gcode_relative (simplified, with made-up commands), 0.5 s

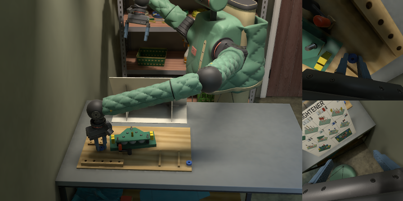R 550 -21 329, 33 27 -90, 64 -77 0, 110. L 937 421 24, 0 0 -100, 100 5 -1, 25. Base. Camera 1322 1781 1140, -36 -77 -53, -90 44 -2

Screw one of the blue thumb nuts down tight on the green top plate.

T1 G91 G1 X0.2 Y-0.2 Z-0.1
T2 G91 G1 X-20.0 Y6.4 Z45.4 A-0.1 B0.1 C5.5 S21.2
